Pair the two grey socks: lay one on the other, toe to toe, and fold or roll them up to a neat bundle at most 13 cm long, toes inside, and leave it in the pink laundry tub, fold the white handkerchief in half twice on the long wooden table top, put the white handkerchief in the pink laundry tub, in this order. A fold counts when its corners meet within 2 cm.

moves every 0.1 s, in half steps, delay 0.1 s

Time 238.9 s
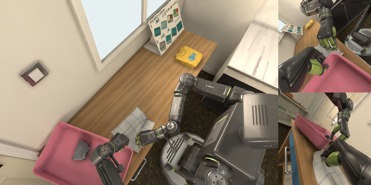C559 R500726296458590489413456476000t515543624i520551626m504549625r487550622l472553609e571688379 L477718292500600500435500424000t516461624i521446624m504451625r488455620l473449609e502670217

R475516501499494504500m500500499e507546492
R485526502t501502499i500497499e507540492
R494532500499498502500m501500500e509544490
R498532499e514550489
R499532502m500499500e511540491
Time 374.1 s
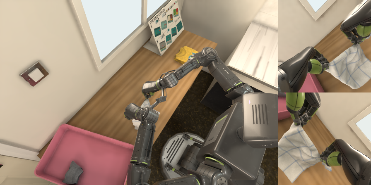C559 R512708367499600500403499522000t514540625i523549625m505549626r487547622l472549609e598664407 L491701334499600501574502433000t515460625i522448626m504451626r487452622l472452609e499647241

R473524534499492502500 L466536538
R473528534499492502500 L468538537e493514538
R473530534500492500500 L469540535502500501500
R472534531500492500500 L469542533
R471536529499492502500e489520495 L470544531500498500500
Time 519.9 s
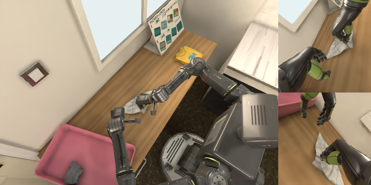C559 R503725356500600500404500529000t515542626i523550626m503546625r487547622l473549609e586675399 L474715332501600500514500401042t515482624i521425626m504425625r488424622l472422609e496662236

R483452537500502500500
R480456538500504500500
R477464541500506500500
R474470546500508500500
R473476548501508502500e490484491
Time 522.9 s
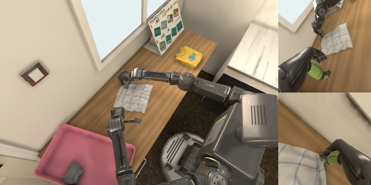C559 R470736409493600505415492553000t515542625i523550626m503546625r487547622l473549609e569684378 L474715332501600500514500401042t515482624i521425626m504425625r488424622l472422609e496662235

hold
hold
hold
hold
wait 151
R506496502501490504500
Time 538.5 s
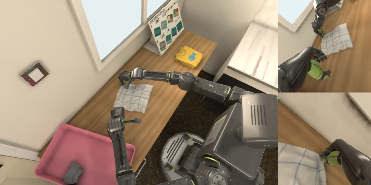C559 R471736409493600505415492553000t515542625i523550626m503546625r487547622l473549609e570684378 L474715332501600500514500401042t515482624i521425626m504425625r488424622l472422609e496662235

R510494503502476509500
R514494508502470513500e537508557
R512494508502466515500
R512492508502464515500
R510492507502464515500
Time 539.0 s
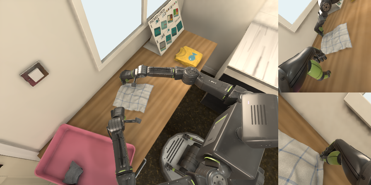C559 R472735410482598504406482530000t515543625i523550626m503546625r487547622l473549609e578686389 L474715332501600500514500401042t515482624i521425626m504425625r488424622l472422609e496662235

R510494509504464514500
R510496509502464513500
R512494510502464513500
R510496507502466513500
R509502505503474511500
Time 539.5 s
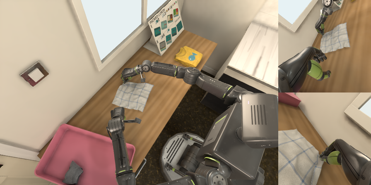C559 R473734412470595498405470497000t514543625i523549625m503547625r487547622l473549609e582692393 L474715332501600500514500401042t515482624i521425626m504425625r488424622l472422609e496662235

R508510502502484507500
R504506499501492502500
hold
hold
hold
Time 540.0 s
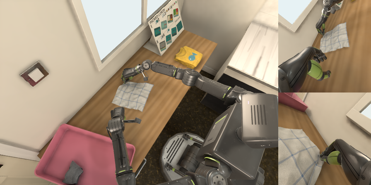C559 R474736413467594495407466487000t514543625i523549625m503547625r487547622l473549609e581694391 L474715332501600500514500401042t515482624i521425626m504425625r488424622l472422609e496662235

R504498501t504531486m502492496
Rt503518492i498493497m501501498r500507501l498506501
Rt501494499i499511501m501515501r499520502l497518501
Rt501479500i499521500m501522501r500525500l499524500
Rt502474500i499522500m501520500r501517499
Ri499517499m501513499
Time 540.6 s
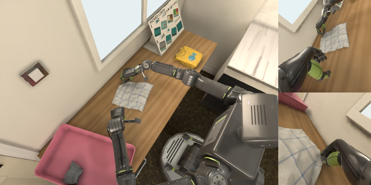C559 R473736413467594495407466487007t515538624i522559626m503560626r487565623l470565611e580694391 L474715332501600500514500401042t515482624i521425626m504425625r488424622l472422609e496662235

Rt500491499i499507499m501508499r500505499l502506499
hold
Rt499500500
Rl500501500
hold
hold
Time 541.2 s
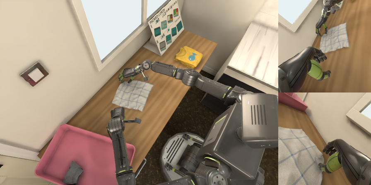C559 R473736413467594495407466487042t515518624i521575625m504575625r487575621l472578609e580694391 L474715332501600500514500401042t515482624i521425626m504425625r488424622l472422609e496662235

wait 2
R504496499
R504492499
R504486499
R504472499
R506456500
R511440497501502498500
R521434494499506496500
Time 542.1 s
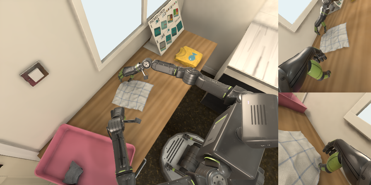C559 R474730413466594495407466487042t515518624i521575625m504575625r487575621l472578609e582692393 L474715332501600500514500401042t515482624i521425626m504425625r488424622l472422609e496662235

R545450490499516489500e553470553
R565474484499522483500
R577492481496526478500
R579496480496528478500
R577496481496528478500
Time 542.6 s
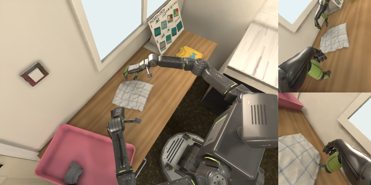C559 R487720410478597499403478502042t515518624i521575625m504575625r487575621l472578609e596684406 L474715332501600500514500401042t515482624i521425626m504425625r488424622l472422609e496662235

R572496482496526478500
R563496483497524480500
R554496487498520485500e522478511
R543496490498516487500
R534496491497512489500
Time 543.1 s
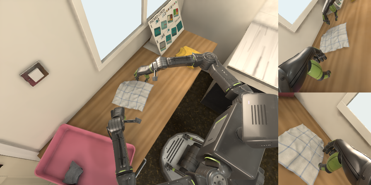C559 R505720406495600501404495526042t515518624i521575625m504575625r487575621l472578609e607678412 L474715332501600500514500401042t515482624i521425626m504425625r488424622l472422609e496662235

R521498494
hold
R502498501501500498500
hold
R502498499
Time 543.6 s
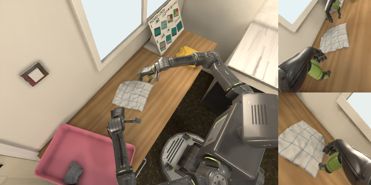C559 R510720405500600500405500531042t515518624i521575625m504575625r487575621l472578609e608677413 L474715332501600500514500401042t515482624i521425626m504425625r488424622l472422609e496662235

L504498501
R511500499 L518502510498492499500
R519504499499500498500 L534508520498484499500
R528508498 L551514532496476501500
R534510498499500496500 L565520542494470498500
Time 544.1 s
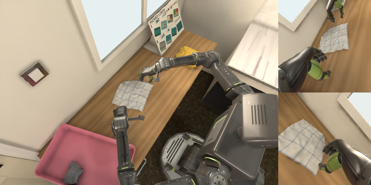C559 R513721405502600500405502531042t515518624i521575625m504575625r487575621l472578609e610677413 L478717335501600499522499403042t515482624i521425626m504425625r488424622l472422609e496661237

R538512497497500495500 L572522546494466498500e501468559
R538514497497500495500 L572524546496464499500e504470570
R538514497497500495500 L572524546496464499500
R538514497499500496500 L572524546495464496500
R534522498499500496500 L565532542495468496500
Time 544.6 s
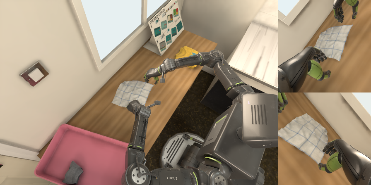C559 R523725404506600498405506531042t515518624i521575625m504575625r487575621l472578609e617678416 L497723348503600495551494414042t515482624i521425626m504425625r488424622l472422609e497654253

R528532496497500495500 L554542535496472499500
R518542497 L536548521498482499500
R507548496e504516499 L517550507501492498500e501522532
R501542498 L504544499
R501532498 L501532498
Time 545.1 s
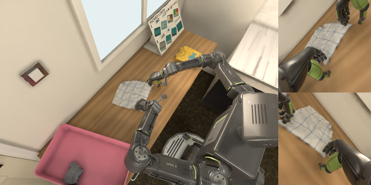C559 R528736404508600497405509531042t515518624i521575625m504575625r487575621l472578609e621682417 L507736354506600494565491425042t515482624i521425626m504425625r488424622l472422609e498656270

R501516498 L501518498
R503504497
R510502486 L503502488
R516502473501504498500 L505502476
R520502466501506498500i501500501 L505502468i499500500
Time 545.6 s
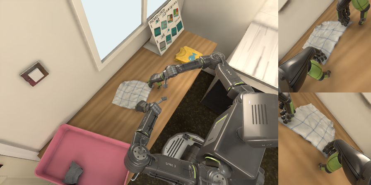C559 R529739402508600497405508532042t515518624i521575625m504575625r487575621l472578609e622684417 L508739353506600494565492425042t515482624i521425625m504425625r488424622l472422609e497659271

R523502465501506498500 L503502468i499500500
R523502465m500500501 L503502470498502501500
R523502465499504498500 L505502470
R523504465499506498500 L505502468
R523504465 L503502468
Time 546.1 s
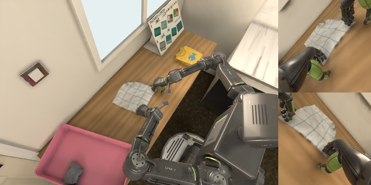C559 R535739393508600497407508537042t515518624i521576626m504575626r487575621l472578609e624684417 L509739346505600494565492424042t515482624i521425625m504425625r488424622l472422609e496659265

R523504465499504498500e498498499 L505502468499502498500
R523504465499506498500e496498499 L505502468
R523504465501506498500m500500499e496502499 L505502470
R523504465501504498500i500499499e496504499 L505502470
R523502465499504498500e494504498 L505502468498502499500m500500501
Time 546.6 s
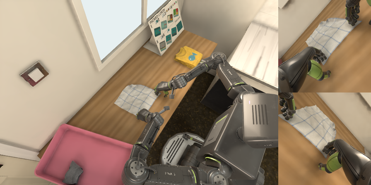C559 R540739385507600497409508541042t515518624i521575626m504575625r487575621l472578609e624684417 L510739339506600494564492423042t515482624i521425625m504425625r488424622l472422609e495659258

R523502465499506498500e494502498 L505502468i501501500e502494480
R522502467499506498500m500500501 L505502468
R522502469499504498500 L505502470
R515502477i499499501 L502502480
L501502490498500499500m499500500
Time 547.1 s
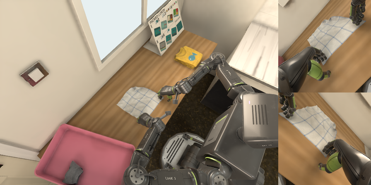C559 R545739376507600496411508545041t515518624i521575625m504575625r487575621l472578609e623685417 L512739332506600494563492423042t515482624i522425625m504425626r488424622l472422609e495658251

hold
hold
R504504499501502498500 Li499499500
R504500499m499501500
R502484499
R500464500500500500500
